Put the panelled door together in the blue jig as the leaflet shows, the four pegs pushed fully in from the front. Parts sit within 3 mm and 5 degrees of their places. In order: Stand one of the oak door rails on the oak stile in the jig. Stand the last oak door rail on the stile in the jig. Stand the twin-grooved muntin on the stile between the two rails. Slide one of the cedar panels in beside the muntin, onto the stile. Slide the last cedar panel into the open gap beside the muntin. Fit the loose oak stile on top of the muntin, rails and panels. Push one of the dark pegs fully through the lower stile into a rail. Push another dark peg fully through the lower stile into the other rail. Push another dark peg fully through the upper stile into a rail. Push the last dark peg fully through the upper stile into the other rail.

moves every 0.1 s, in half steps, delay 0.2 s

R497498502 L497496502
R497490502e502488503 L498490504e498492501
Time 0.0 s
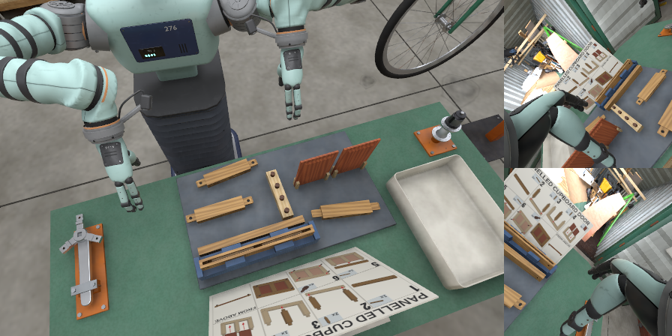C563 R441634309500600500518500402081t513490603i518589604m503590605e364593352 L520630360499600500482500598080t513510603i518411604m503410605e566608434

R498472504e504462514 L498474504e497472507
R497454507497500499500e505442520 L497456507497500499500e496460505
R497448507e506436522 L497448507e497454502
R498450504e509440518 L498450504500500500500e497452499
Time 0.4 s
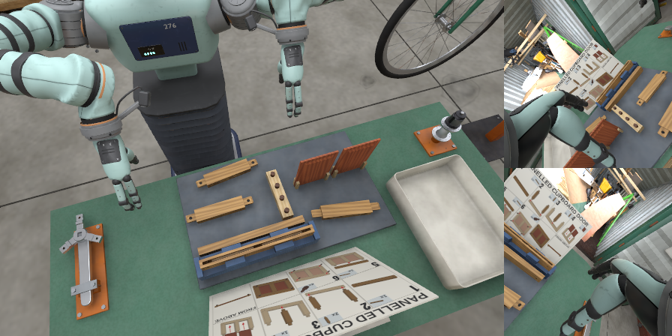C563 R441630309500600500518500402081t513490603i518589604m503590605e365589354 L519627360499600500481500598080t513510603i518411604m503410605e565605435

R497462499502500499500e508450514 L497462499e496456498
R498480497e508462509 L498476497e497466499
Re508482505 L498492497e499484498
R497500499500500500500
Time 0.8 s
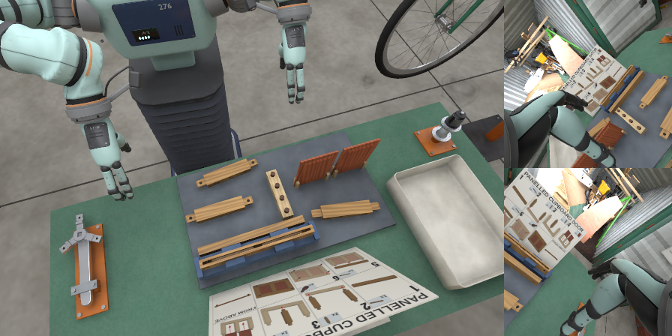C563 R441620310500600500518500402081t513490603i518589604m503590605e366575358 L519617361499600500481500598080t513510603i518411604m503410605e565594436

L498498501500500500500
hold
R498494504
B500502501
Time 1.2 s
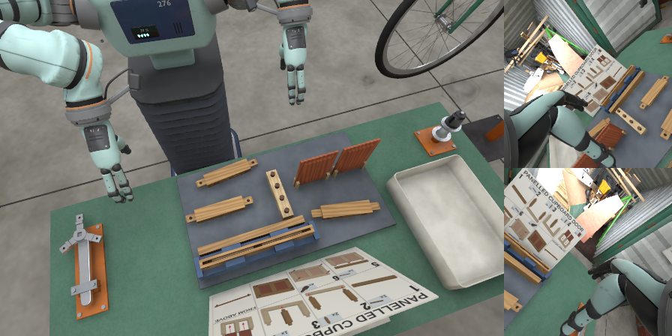C563 R441621309500600500518500402081t513490603i518589604m503590605e366572359 L520617360499600500481500598080t513510603i518411604m503410605e564592437

B502511505
B504526512
B505540518
B506548522
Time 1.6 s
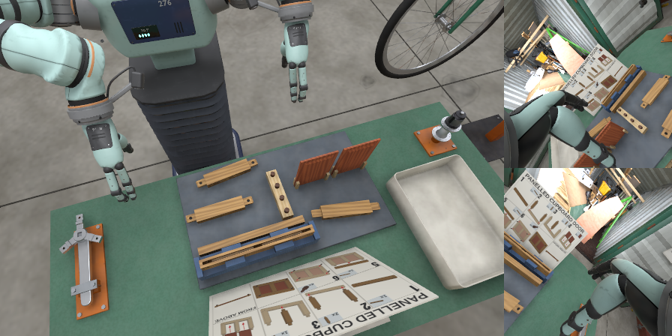C563 R444620309501600500519500402081t513490603i518589604m503590605e369572358 L522616362500600500480500598080t513510603i518411604m503410605e567592438

B507552524
L503496505 B507549523
B505541519
B503527513
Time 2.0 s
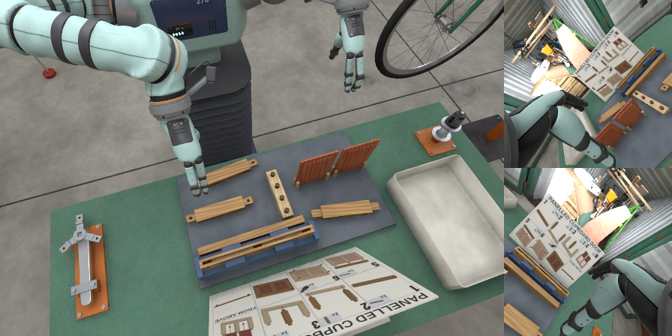C563 R474621311500600500525500403081t513490603i518589604m503590605e396572356 L549618368499600500474500597080t513510603i518411604m503410605e587592448

B502511505
hold
hold
hold
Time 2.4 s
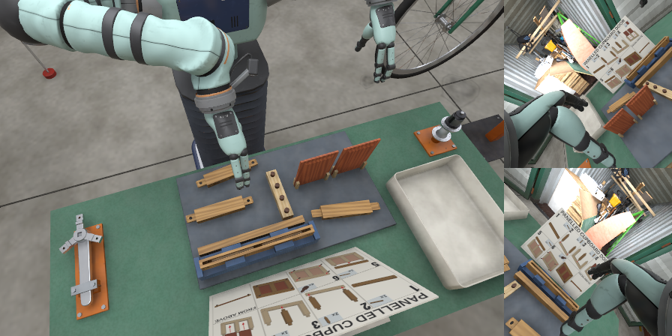C563 R492620314500600500529500404081t513490603i518589604m503590605e410572355 L564617374499600500471500596080t513510603i518411604m503410605e599592453

hold
hold
hold
hold
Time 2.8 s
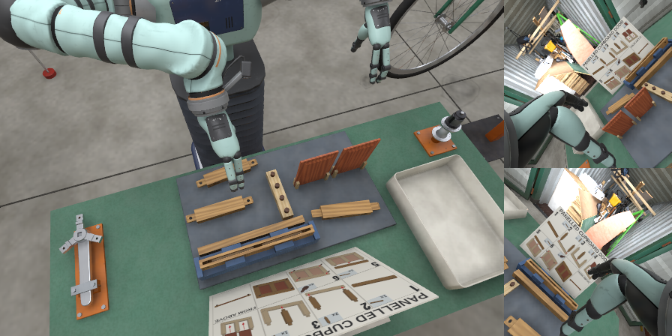C563 R490620314500600500529500404081t513490603i518589604m503590605e411572355 L562617373499600500471500596080t513510603i518411604m503410605e599592454

hold
hold
R500500504502500496500
R510506513506502491500
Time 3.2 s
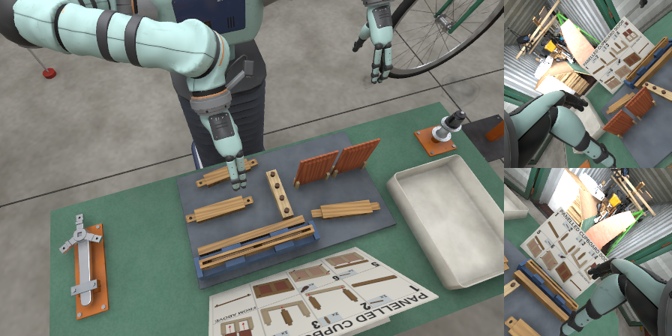C563 R491620314500600500529500404081t513490603i518589604m503590605e411572355 L563617373499600500471500596080t513510603i518411604m503410605e599592454

R515514521514506484500e500508496
R523522530524508474500e494512494
R529526541533512466500e489520490
R533526550542518458500e485526488
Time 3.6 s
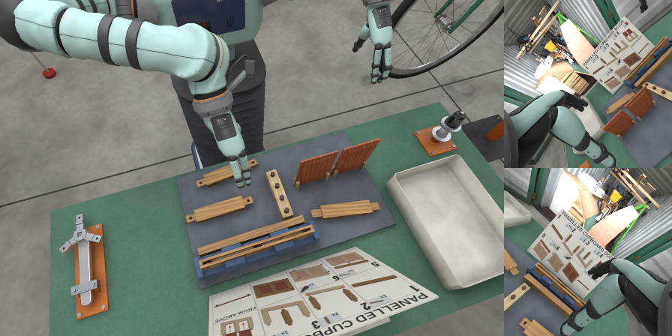C563 R494623317510599508526505404081t513490603i518589604m503590605e410574354 L563617373499600500471500596080t513510603i518411604m503410605e599592454

R539522560554524451500e483530487
R544516569567532445500e478534487
R544504572579540442500e476538487
R542490568593548441500e473544486
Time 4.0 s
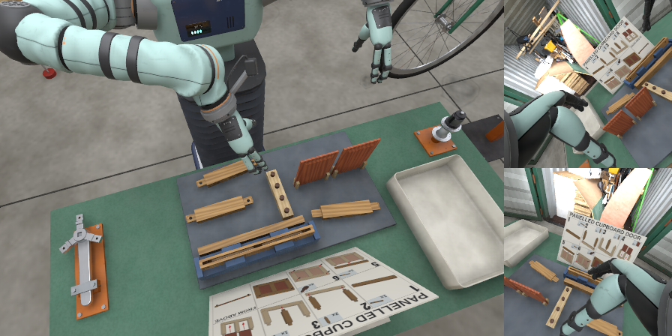C563 R504628330544582537517533407081t513490603i518589604m503590605e408578352 L563617373499600500471500596080t513510603i518411604m503410605e599592454

R536474560607554442500e473550486
R526464543618560444500e469552488
R515458521632566448500e467552492
R501462497641568451500e465554493
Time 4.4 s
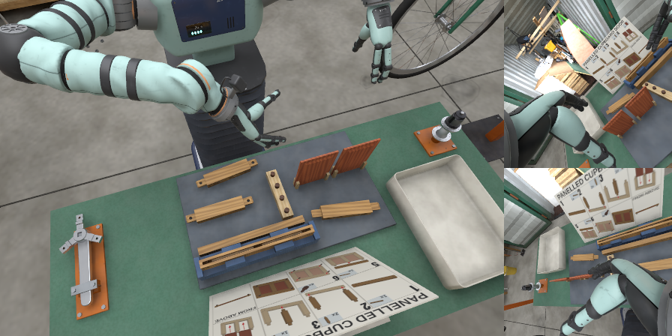C563 R515624344586518548513584447081t513490603i518589604m503590605e402587350 L563617373499600500471500596080t513510603i518411604m503410605e599592454

R487472475649570456500
R471490457655570459500
R458514446658570460500
R445538445656570461500e463558504
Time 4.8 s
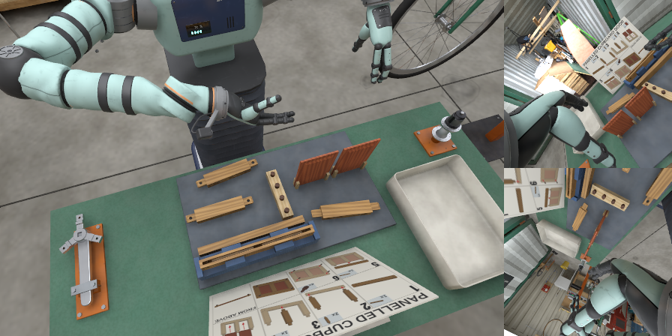C563 R515615339592464482540585535081t513490603i518589604m503590605e395596349 L563617373499600500471500596080t513510603i518411604m503410605e599592454

R434560449653570463500e463550509
R424580460647570464500e462546511
R418592477636572466500e463540513
R416598493622574470500e471540513
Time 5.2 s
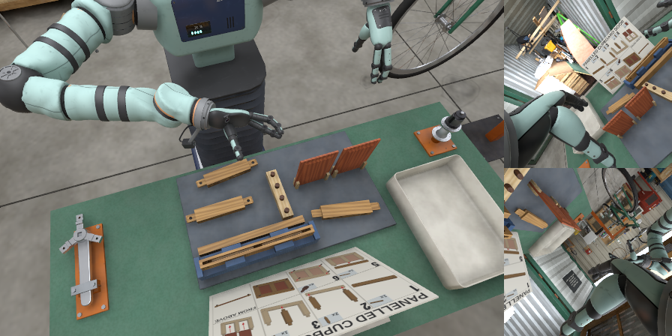C563 R501627325555510417583500556081t513490603i518589604m503590605e387607350 L563617373499600500471500596080t513510603i518411604m503410605e599592454

R416598509611572474500e472532515
R416594523600570479500e470526516
R419584533585568486500e476524515
R425574539572564491500
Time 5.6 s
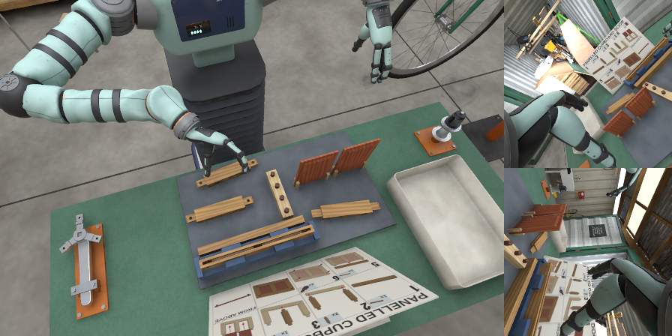C563 R482652325522574437589459482081t513490603i518589604m503590605e379616353 L563617373499600500471500596080t513510603i518411604m503410605e599592454

R433562541560556494500
R442550540547548497500
R450538537538540500500
R460528531530532503500
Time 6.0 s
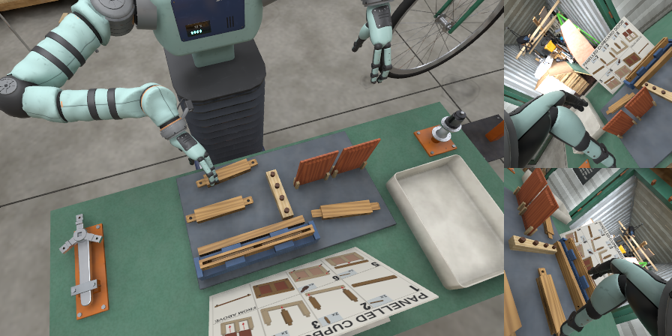C563 R466668334508597475565476428081t513490603i518589604m503590605e373621357 L563617373499600500471500596080t513510603i518411604m503410605e599592454

R473516521518522503500e495510503
R483508515511514503500
hold
hold
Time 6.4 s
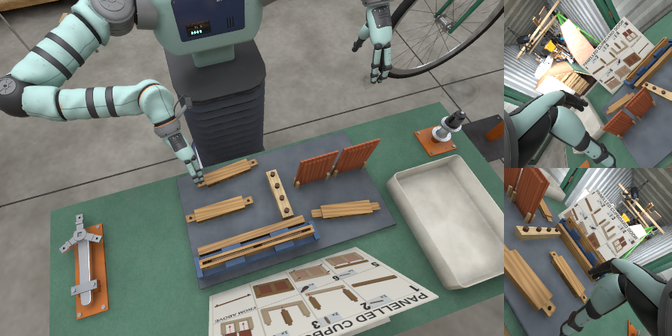C563 R459674340504600492549491413081t513490603i518589604m503590605e371622358 L563617373499600500471500596080t513510603i518411604m503410605e599592454

L499498503
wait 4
R499496503
hold
hold
R510506508500502500500t500501500i500499500m500498500
